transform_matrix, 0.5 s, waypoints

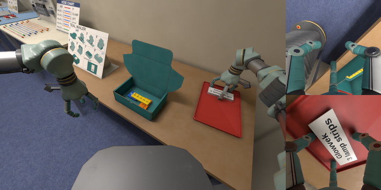R 610 -490 818, 0 0 -100, -2 100 0, 99, tips 0 -56 147, 51 29 146, -51 29 146. L 414 251 928, -1 0 -100, 86 50 -1, 66, tips 0 41 146, 36 -21 147, -35 -20 147. Base. Head -1 47. Camera 105 0 1338, 68 -1 -73, -1 -100 0
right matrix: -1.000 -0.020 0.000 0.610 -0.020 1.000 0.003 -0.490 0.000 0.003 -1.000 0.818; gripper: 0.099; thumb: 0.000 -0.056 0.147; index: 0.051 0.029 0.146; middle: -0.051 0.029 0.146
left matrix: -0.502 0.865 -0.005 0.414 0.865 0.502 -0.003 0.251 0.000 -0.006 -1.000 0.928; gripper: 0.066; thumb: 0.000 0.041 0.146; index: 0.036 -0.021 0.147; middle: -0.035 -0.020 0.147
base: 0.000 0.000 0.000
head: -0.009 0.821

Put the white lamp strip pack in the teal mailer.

right matrix: -1.000 -0.020 0.000 0.609 -0.020 1.000 -0.003 -0.490 0.000 -0.003 -1.000 0.814; gripper: 0.074; thumb: 0.000 -0.048 0.147; index: 0.041 0.024 0.146; middle: -0.041 0.024 0.146
left matrix: -0.502 0.865 -0.006 0.414 0.865 0.502 -0.003 0.251 0.000 -0.007 -1.000 0.928; middle: -0.036 -0.020 0.147
